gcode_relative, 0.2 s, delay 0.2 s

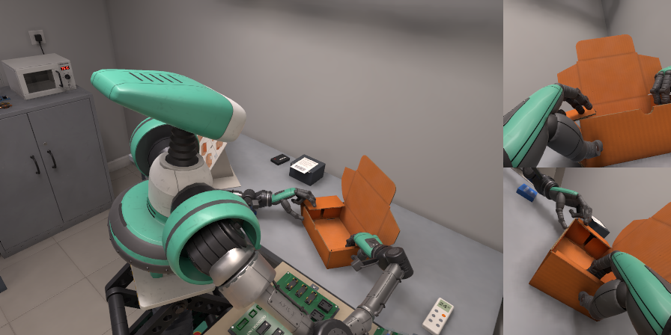R 530 -154 53, 10 34 -94, 22 91 35, 9, tips 15 39 122, 23 63 125, 6 64 124, -10 43 56, -22 41 52. L 501 74 69, 58 -65 -49, -65 -1 -76, 53, tips 15 -13 125, 24 -80 126, 5 -81 125, -10 -40 66, -21 -39 60. Base. Camera -129 -663 843, 39 75 -54, 90 -44 5

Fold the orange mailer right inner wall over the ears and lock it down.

T1 G91 G1 X0.0 Y0.7 Z-2.4 A-6.9 B1.8 C0.0 S0.5
T1 M100 (thumb) -0.3 -2.7 1.9
T1 M100 (index) 0.4 1.0 0.5
T1 M100 (middle) 0.3 0.5 0.6
T1 M100 (ring) 0.3 -0.5 -1.3
T2 G91 G1 X0.0 Y0.0 Z0.0 A0.0 B0.0 C0.0 S38.2
T2 M100 (middle) 0.4 -0.7 1.1
